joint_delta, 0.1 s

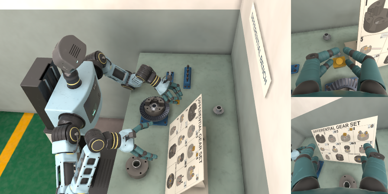R joints 23 63 22 141 -100 84 -44, 435 -248 311, 80 37 -48, 22 -92 -33, 112, tips 19 -66 131, 19 66 131, -19 66 131, -19 -66 131. L joints 28 19 -25 132 12 -96 116, 523 119 158, 79 -16 -59, -20 -98 0, 7, tips 19 15 127, 19 -7 125, -19 -23 130, -19 23 130. Torso joints 612. Base. Camera 577 -806 1223, -16 64 -75, 99 15 -8

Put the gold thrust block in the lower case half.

R499497511507504507503500 L499501501509500494501501t500500500i500500500m500518494r500483494 B490500500
